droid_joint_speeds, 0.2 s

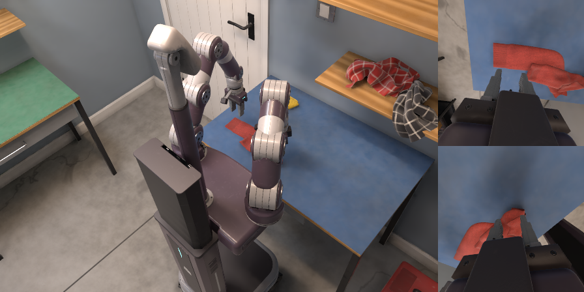R joints -32 27 24 101 -8 27 80, 391 4 847, 5 -4 -100, -66 -75 0, 40. L joints 14 35 -4 121 1 28 -15, 412 276 880, 0 -1 -100, 0 -100 1, 40. Torso joints 655. Base. Camera -427 -601 2066, 41 51 -76, 71 -70 -9

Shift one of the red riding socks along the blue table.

[-0.25, 0.10, -0.03, -0.10, 0.40, 0.13, -0.01, 0.58, 0.00, 0.00, 0.00, 0.00, 0.00, 0.01, 0.00, 0.57, -0.001, 0.000, 0.000, 0.00]
